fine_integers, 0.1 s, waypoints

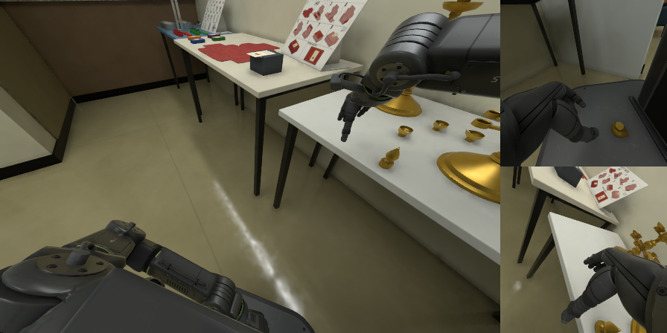R 555 -83 806, 0 0 -100, 100 0 0, 81, tips 13 -10 103, 18 89 104, 3 90 105, -11 90 102, -24 88 86. L 93 -5 355, -50 -16 -85, -30 95 0, 27, tips 13 -12 105, 13 -66 105, 5 -37 62, -8 -34 56, -18 -33 50. Base. Camera 129 26 1041, 66 22 -72, 32 -95 0
55541,-8305,80598,-22208,-22205,36,8060,1253,-1036,10329,1775,8899,10427,331,8962,10528,-1055,8990,10218,-2367,8784,8576,9291,-465,35490,3975,-25646,1171,2719,1295,-1152,10450,1279,-6613,10542,506,-3650,6211,-836,-3400,5558,-1820,-3288,5026,0,0,0

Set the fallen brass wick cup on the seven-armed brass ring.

55504,-8308,80637,-22220,-22214,28,8060,1252,-1034,10329,1776,8898,10428,330,8961,10528,-1056,8989,10218,-2367,8783,8577,6107,-155,31550,3856,-25838,1177,2639,1287,-1181,10450,1282,-6668,10549,504,-3651,6158,-813,-3401,5474,-1791,-3301,4948,-26,46,2
